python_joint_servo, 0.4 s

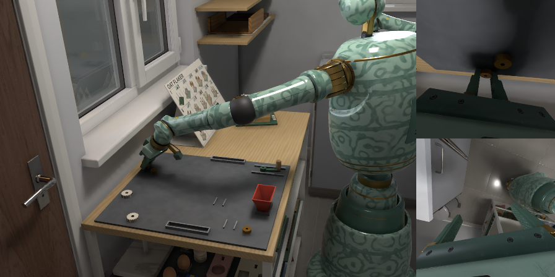R joints 116 101 -87 124 -132 134 -84, 323 -463 209, 1 0 -100, -86 50 0, 110. L joints 77 71 -86 53 111 -41 3, 566 678 26, 55 15 -82, -26 97 0, 23. Torso joints 262. Base. Camera -637 1408 772, 68 -59 -43, -67 -74 -5
right.servo_j([2.022, 1.757, -1.523, 2.172, -2.297, 2.332, -1.471])
right.gripper.move(0.110)
left.servo_j([1.344, 1.247, -1.506, 0.925, 1.933, -0.724, 0.057])
left.gripper.move(0.023)
torso.move(0.262)
base.move(0.000, 0.000, 0.000)

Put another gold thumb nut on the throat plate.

left.servo_j([1.394, 1.346, -1.536, 1.144, 1.776, -0.739, 0.270])
left.gripper.move(0.000)
